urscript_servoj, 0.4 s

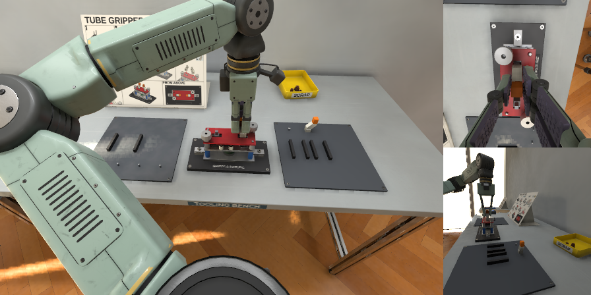R joints -56 110 69 111 63 99 30, 635 -42 980, 0 -3 -100, -100 3 0, 17. Torso joints 591. Base. Camera 235 1 1320, 68 1 -73, 1 -100 0
servoj([-0.9789, 1.9214, 1.2122, 1.9441, 1.0917, 1.7259, 0.5282])
rq_move(220)
set_torso([0.591])
set_base([0.000, 0.000, 0.0000])

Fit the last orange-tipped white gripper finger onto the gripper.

rq_move(191)
